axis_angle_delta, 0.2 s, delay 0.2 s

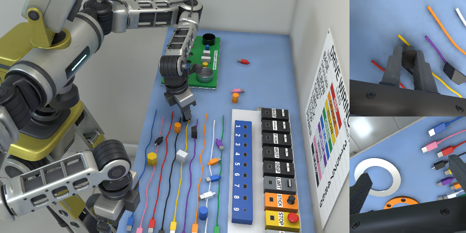R 380 -315 982, 0 0 -100, 0 100 0, 110. L 358 171 879, 16 18 -97, 75 -66 0, 17. Base. Camera 680 -759 1800, -26 68 -69, 93 36 0

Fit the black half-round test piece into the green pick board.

left position: -0.3 0.3 3.1; rotation: -0.01 0.00 1.00 9.8; gripper: 0.0
base: 0.0 0.0 0.0
